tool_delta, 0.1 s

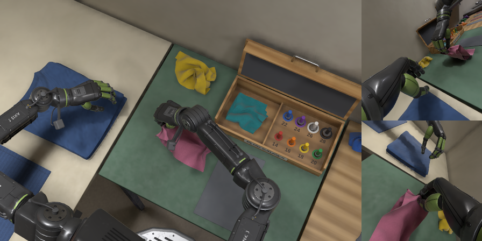R -108 1419 510, -1 100 2, -83 -2 56, 0, tips 17 46 122, 21 60 125, 4 49 125, -12 49 122, -27 52 109. L -309 1388 576, 45 89 2, -81 42 -41, 36, tips 15 -21 124, 21 -72 126, 4 -72 125, -12 -73 121, -28 -75 109. Base. Camera 2371, -4 94 35, 100 4 0

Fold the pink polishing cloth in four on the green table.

R497489473499500503500t503529484i499482493m501491495r500500500l500500500 L500500500500500500501t500500500i500500500m500500501r500500500l500500500
